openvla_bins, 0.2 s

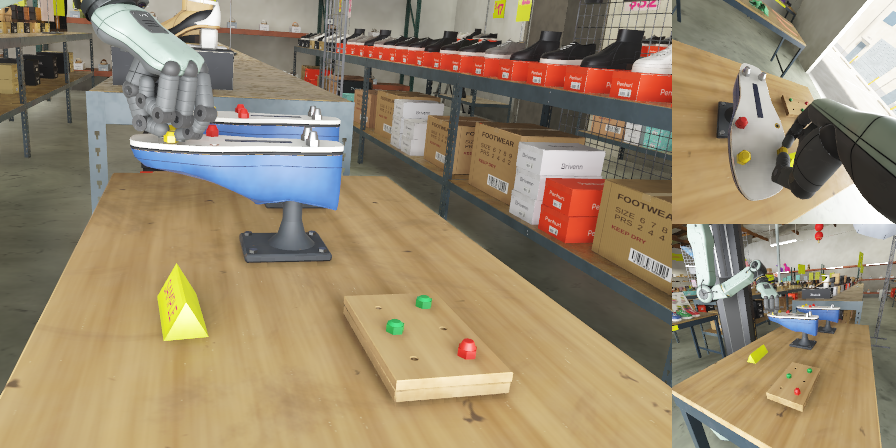R -208 -104 775, -6 96 29, 91 17 -38, 2, tips 23 41 128, 24 71 131, 8 54 78, -14 51 69. Base. Camera 297, 6 -96 -29

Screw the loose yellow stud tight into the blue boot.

128 128 128 124 185 144 0 128 128 128 128 128 128 128 128 128 128 128 128 128 128 128
